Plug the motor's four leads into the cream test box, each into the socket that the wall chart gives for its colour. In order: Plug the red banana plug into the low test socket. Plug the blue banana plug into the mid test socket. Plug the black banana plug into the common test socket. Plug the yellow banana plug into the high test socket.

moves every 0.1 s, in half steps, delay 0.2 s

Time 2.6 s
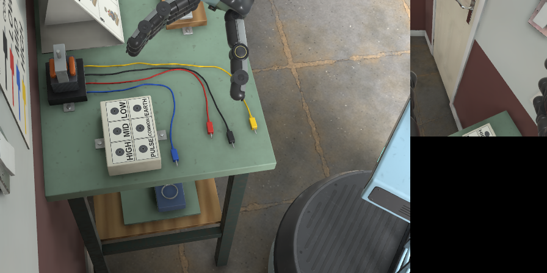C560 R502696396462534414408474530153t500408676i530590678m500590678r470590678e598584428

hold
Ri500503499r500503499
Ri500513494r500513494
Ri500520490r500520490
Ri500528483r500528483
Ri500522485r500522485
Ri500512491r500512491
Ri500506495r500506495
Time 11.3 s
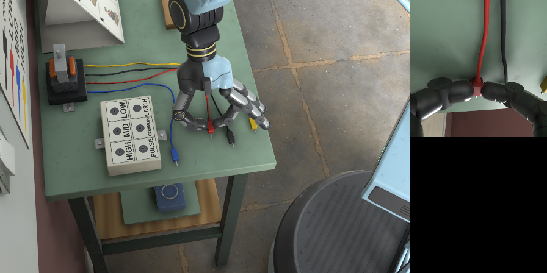C560 R516782418515589457598490515007t500482657i530616664m500513659r470613666e546615418

R469460501535474530500t500507496i500492505m500487493r500492505
R460460499540470534500t500505497i500492505m500490495r500492505
R457464500541470535500t500509496i500492505m500486493
R453468501541470535500t500510495i500493504m500483491r500497501
R452470500541468535500t500512494i500496502m500481489
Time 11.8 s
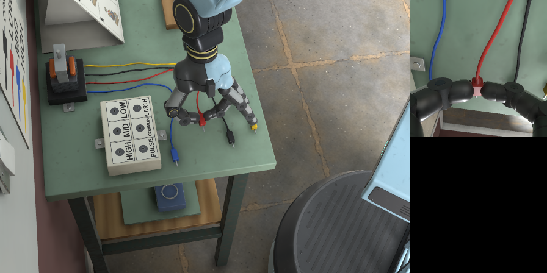C560 R509773418499598481594507534007t500482657i530604672m500512659r470601674e558602405

R450472499540468536500t500513493m500479487
R449472501542468538500t500514492i500499500m500477486r500497501
R445474503542468538500i500499500r500496502
R442476500540468536500i500498500
R440478502540468536500i500497501
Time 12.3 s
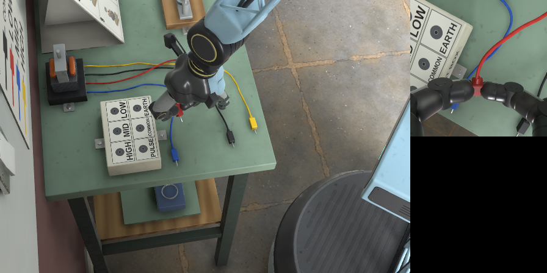C560 R496766419469595511576517563006t500483657i530598675m500512659r470598675e565596395

R439478500540468539500
R437482499540468539500
R436484501538470540500
R433488501538470540500
R433494501536470541500
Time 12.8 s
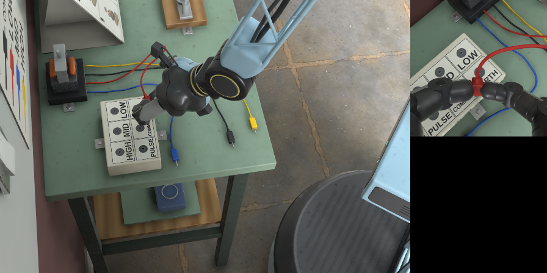C560 R481760420440575526552513584006t500482657i530595676m500512659r470595676e561599392

R443510501530476533500e422572483
R456520501520484523500
R476516499
R493508499503496505500
Ri500499500m500479487r500499500
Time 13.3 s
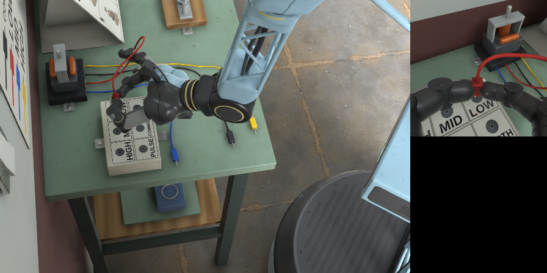C560 R465760420416548526530501595006t500482657i530595676m500512659r470595676e545614389

Rt500511495i500497501m500483491r500497501
Rt500507497i500496502m500489495r500497501
R499508504i500499501r500499500
R499520507i500501500m500488494
R498528509500500497500t500508496r500501499
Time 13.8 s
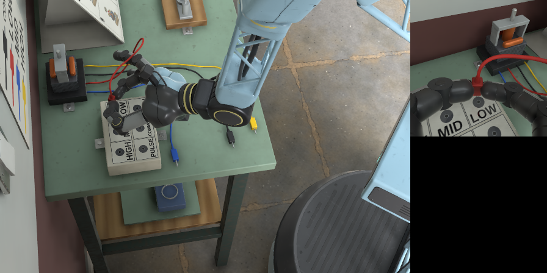C560 R464761420415546526529500596007t500482658i530592677m500512660r470592677e543616389

R499524504
R502516501
R500512500
R500510500
hold
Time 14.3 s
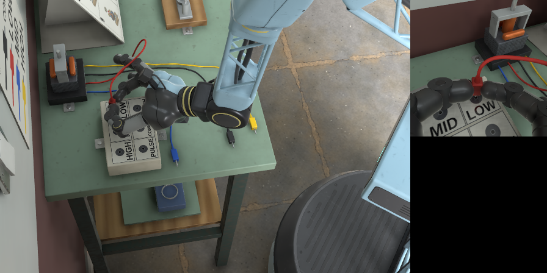C560 R464766421415547526529500596007t500482658i530593677m500512660r470593676e539620390

Rt500509496i500501499m500485492r500502500
Rt500511494m500483490
Rt500512494m500481489r500501500
Rt500515491i500502499m500476484
R500510500t500521487m500468477
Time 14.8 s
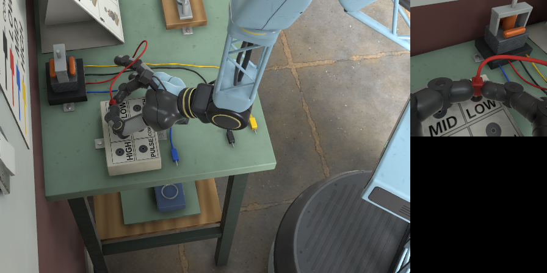C560 R464767421415547526529500596007t500482658i530594676m500512660r470595676e539621390

R500516500t500521486i500501500m500468475
R500520500
R500520500t500521486
R499524502
R499522502e486520492
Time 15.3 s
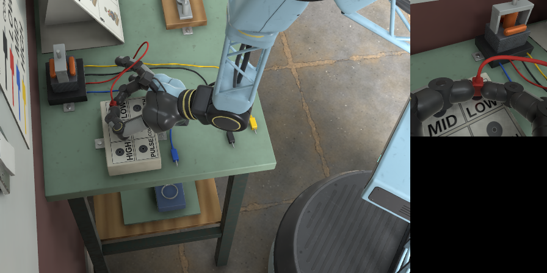C560 R464768421415546526529500596006t500483657i530595676m500512660r470595676e537623390

R499518502
R499518502
hold
hold
R499508502
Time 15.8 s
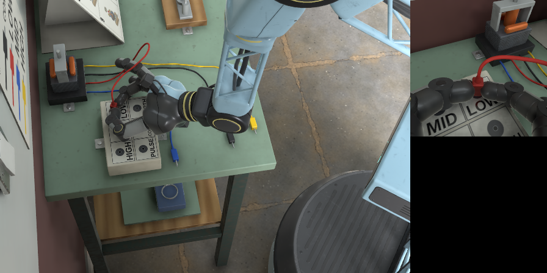C560 R464770421415546525529500596006t500483657i530595676m500513659r470595676e536624389

R499498502
R499496502
hold
hold
R499498502t500518491i500502499m500471482r500503499
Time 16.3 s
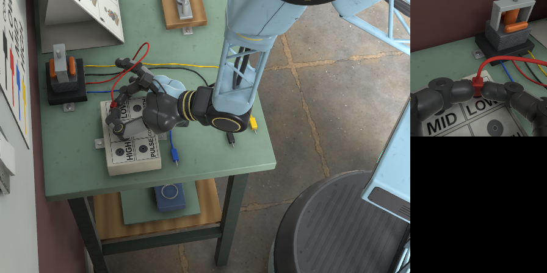C560 R464769421415547525529499596006t500483657i530595676m500512660r470595676e537623389

Rt500502506i500514493m500491502r500514492
R508492499t500481516i500521487m500517513r500517491
R519482495498502499500t500471517i500524484m500529515r500521487
R541468486492506491500t500468512m500536513r500518487
R567456476485512483500t500482505i500511492m500524507
R575460475476520476500t500493501m500510502
R566476478469526468500r500505496e593416501
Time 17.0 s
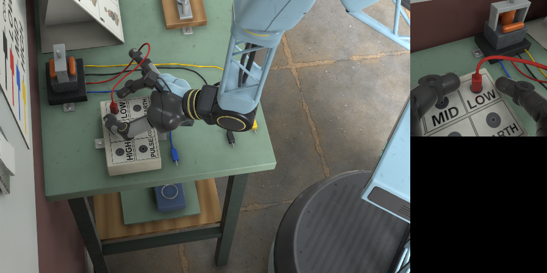C560 R471765419418551526531502595063t500456675i530621660m500542677r470620661e545613389

R553488481463530466500t500501499e586428504
R548490481460532466500e576442506
R541494484460532466500t500499500
R537498486459532468500
R537500486459532468500
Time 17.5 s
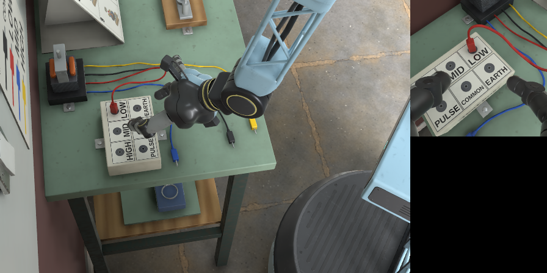C560 R486760414440576525555517582072t500452676i530624658m500547678r470624657e565597390

R533500487457532467500
R531502486456532468500
R528504487458530470500
R527506491458530470500
R526508490458530470500e478512526
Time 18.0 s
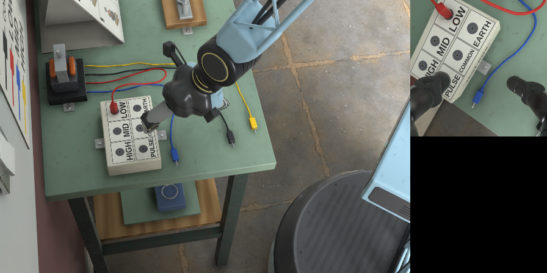C560 R495761410468595507580523555072t500451676i530624658m500547678r470625657e570593391

R525508491458530470500
R525510491456530468500
R525512491456528468500
R522514492456526468500
R521522493463522473500
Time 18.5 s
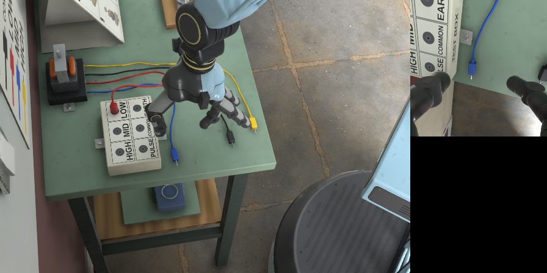C560 R502763406492597477596514524072t500451676i530624658m500547678r470625657e563598399

R518526494472516478500
R511520496484508488500
hold
hold
hold
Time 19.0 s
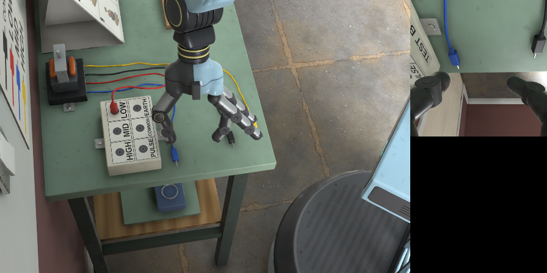C560 R507767404504589455600500508072t500451676i530624658m500547678r470625657e554605406

hold
R502520491498500499500
R505536484
R502544484
R502534491
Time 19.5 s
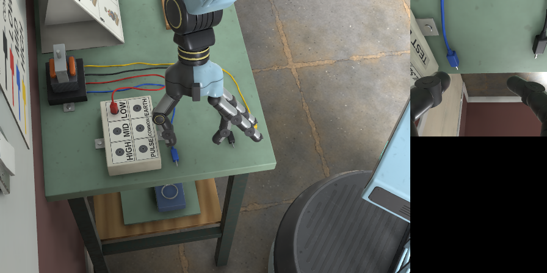C560 R507771403504589455600499508072t500451676i530624658m500547678r470625657e552607407

R500522497
R500512500
R504504501
R513502500
R524502501
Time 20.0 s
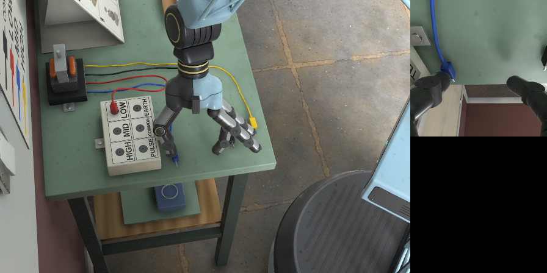C560 R507776402504589455600500508073t500451676i530624658m500547678r470625657e549610408

R536500500
R543500500
R543502500
R544502502
R540500501
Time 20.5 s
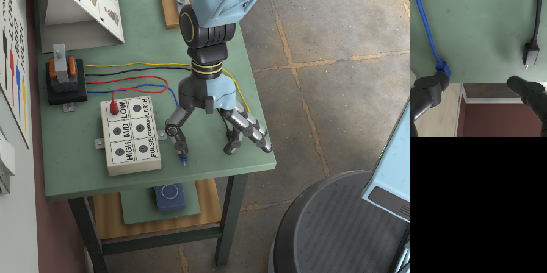C560 R514776402504589455600500508073t500450676i530624658m500547678r470625657e551608409

R527500501t500502500
hold
hold
Rt500503499
hold
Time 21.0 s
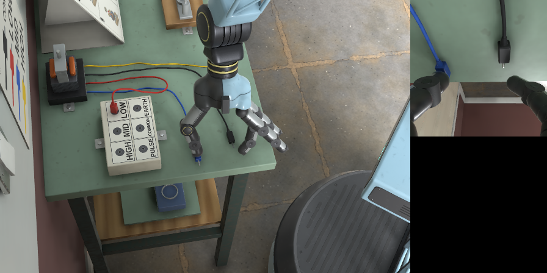C560 R521776402504589455600500508074t500450676i530624658m500547678r470625657e553606411

R500498500t500501500m500496495
R497492500t500499500m500492489
R490490500500504497500m500490485
R483494502501506496500m500490487
R476498502499508494500m500491492
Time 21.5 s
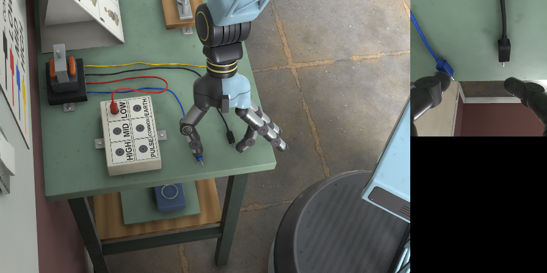C560 R520775402504589455600499507064t500451675i530624658m500538668r470625657e554606410

R470500502501510493500m500490497
R466500504501512493500m500494499
R466502504501512493500m500495500
R470502502499510494500t500487501m500495500
R479502501500506497500t500484501m500499500
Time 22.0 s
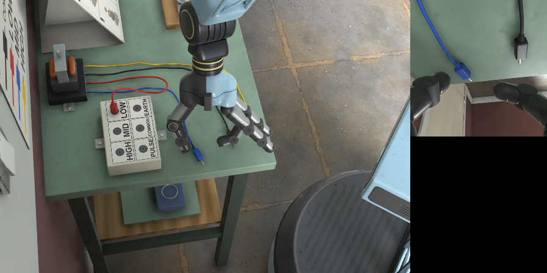C560 R513774403506589455600493498052t500452675i530624658m500526660r470625657e550608407

R487502500500504497500t500495501i500499500m500493497r500497502
R494502501t500487500i500501499m500499500r500499500
Rt500493500m500498501r500501499
R499500502t500496500
Rt500502499
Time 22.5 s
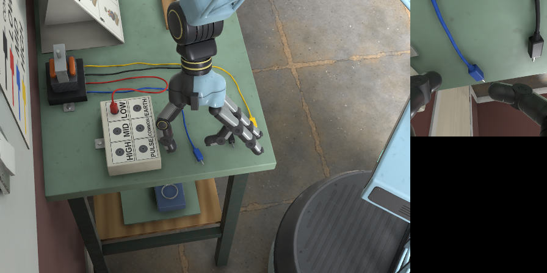C560 R509775403506589454599490495063t500436677i530621660m500522659r470623658e549610407

hold
Rt500503500
Rt500504500
Rt500505500
Rt500505500
hold
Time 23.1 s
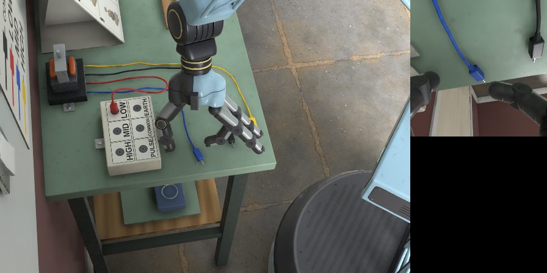C560 R509775403506589454599490495059t500440676i530622659m500521660r470625656e549610407

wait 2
Rt500499500
Rt500496500
Rt500502501i500500499m500487493r500496503
Rt500488500i500502498m500501500r500500501
Rt500492500m500503501
Rt500496499
Rt500502499
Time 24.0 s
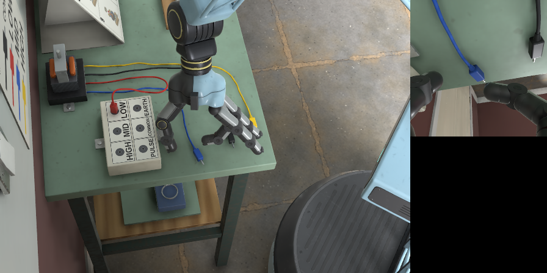C560 R509775403506589454599491495051t500441677i530620661m500515657r470623658e549610407

R506494502500494500500t500516500i500505496m500522517
R518486506500482500500
R525482510500472500500i500503497m500518513
R524484508501466498500m500509504
R518490506501464498500m500505502
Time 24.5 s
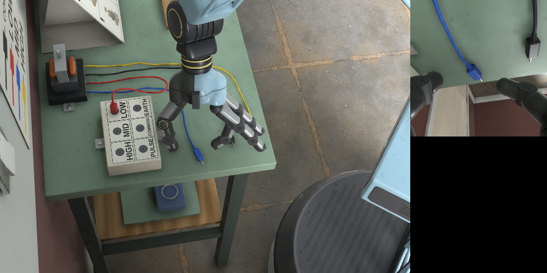C560 R511774403508589455600491500069t500445676i530624658m500537674r470624657e549609406

R513494503500466497500
R513498503500466497500
R510500503501466498500
R509504502500470500500
R508512503500478500500
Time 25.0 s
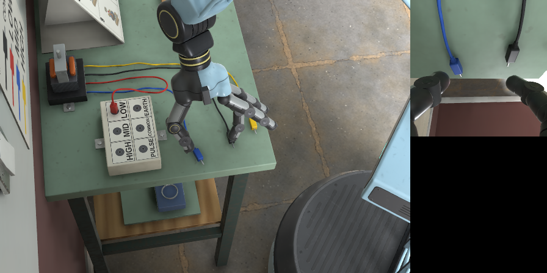C560 R516771405523589460594490532073t500451676i530625657m500546678r470624657e549609403

R506518502500486500500
R503514500
R502508501
R505502506
R511500509
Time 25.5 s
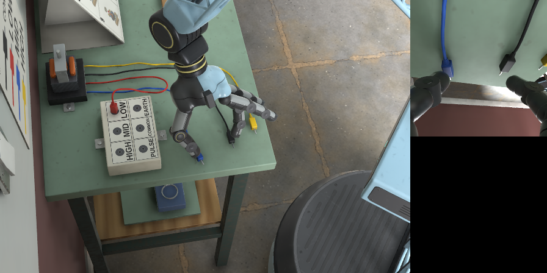C560 R518774406529589464588490546073t500451676i530625657m500546678r470624657e547612403

R516500512
R516500512
R509500507
hold
Rt500501499
